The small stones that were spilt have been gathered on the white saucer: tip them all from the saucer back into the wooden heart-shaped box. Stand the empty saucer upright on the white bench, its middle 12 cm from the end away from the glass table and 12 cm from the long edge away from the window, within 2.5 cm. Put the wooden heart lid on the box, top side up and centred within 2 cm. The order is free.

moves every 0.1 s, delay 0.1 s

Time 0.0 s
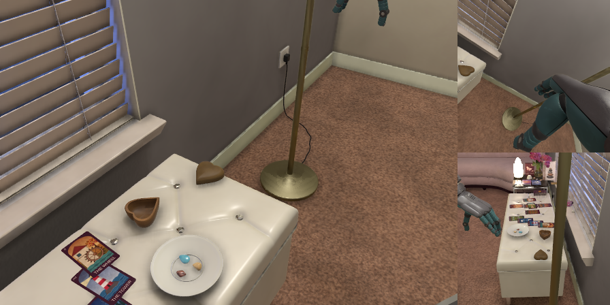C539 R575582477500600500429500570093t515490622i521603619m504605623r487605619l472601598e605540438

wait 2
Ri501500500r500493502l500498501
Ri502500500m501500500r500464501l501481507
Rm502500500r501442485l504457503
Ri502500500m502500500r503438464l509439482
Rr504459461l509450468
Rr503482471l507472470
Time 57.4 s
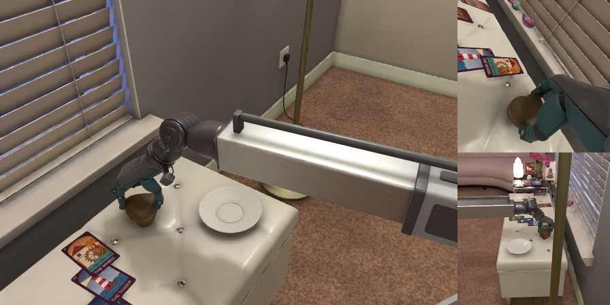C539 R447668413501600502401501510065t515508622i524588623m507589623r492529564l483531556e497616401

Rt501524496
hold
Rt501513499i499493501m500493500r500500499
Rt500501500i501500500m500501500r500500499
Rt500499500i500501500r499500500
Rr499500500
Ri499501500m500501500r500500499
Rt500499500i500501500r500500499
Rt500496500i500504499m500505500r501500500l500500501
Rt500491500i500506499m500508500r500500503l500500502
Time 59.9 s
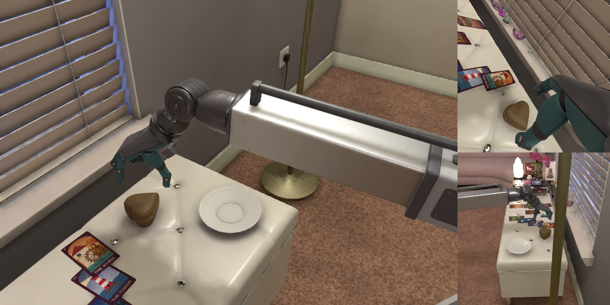C539 R453646409500600502401500517089t515495622i524599621m506600623r491531578l482532570e503597396

hold
hold
hold
hold
hold
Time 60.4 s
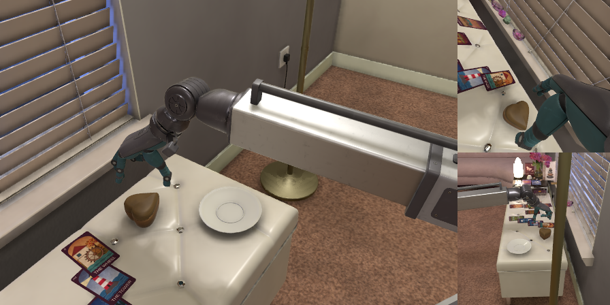C539 R453646409500600502401500517089t515495622i524599621m506600623r491531578l482532570e503597396

hold
hold
hold
hold
hold
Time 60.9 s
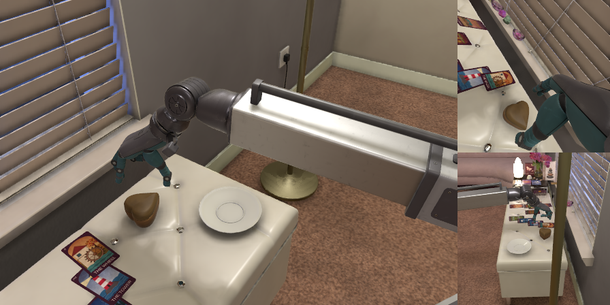C539 R453646409500600502401500517089t515495622i524599621m506600623r491531578l482532570e503597396

done
